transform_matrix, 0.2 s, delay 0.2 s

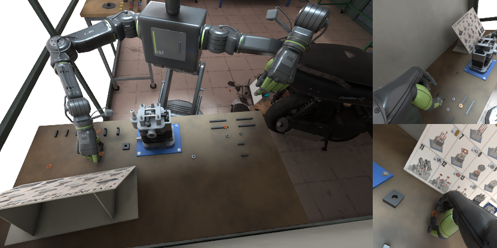R 610 -157 795, -1 5 -100, 94 35 1, 8, tips 18 31 106, 18 64 108, 6 44 74, -10 40 66, -21 39 60. L 352 393 1091, -1 -25 -97, -100 9 -2, 17, tips 15 -24 125, 15 -69 125, 6 -43 75, -10 -40 66, -21 -39 60. Base. Camera 822 246 1498, -54 -10 -83, -24 97 3
right matrix: -0.348 0.937 -0.011 0.610 0.936 0.349 0.048 -0.157 0.049 0.006 -0.999 0.795; gripper: 0.008; thumb: 0.018 0.031 0.106; index: 0.018 0.064 0.108; middle: 0.006 0.044 0.074; ring: -0.010 0.040 0.066; little: -0.021 0.039 0.060
left matrix: -0.089 -0.996 -0.007 0.352 -0.964 0.088 -0.252 0.393 0.252 -0.015 -0.968 1.091; gripper: 0.017; thumb: 0.015 -0.024 0.125; index: 0.015 -0.069 0.125; middle: 0.006 -0.043 0.075; ring: -0.010 -0.040 0.066; little: -0.021 -0.039 0.060
base: 0.000 0.000 0.000

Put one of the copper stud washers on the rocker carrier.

right matrix: -0.349 0.937 -0.014 0.609 0.936 0.349 0.046 -0.157 0.048 0.003 -0.999 0.793; gripper: 0.002; thumb: 0.018 0.032 0.106; index: 0.018 0.057 0.108
left matrix: -0.089 -0.996 -0.008 0.352 -0.964 0.088 -0.252 0.393 0.252 -0.015 -0.968 1.091; thumb: 0.014 -0.025 0.124; little: -0.022 -0.039 0.059
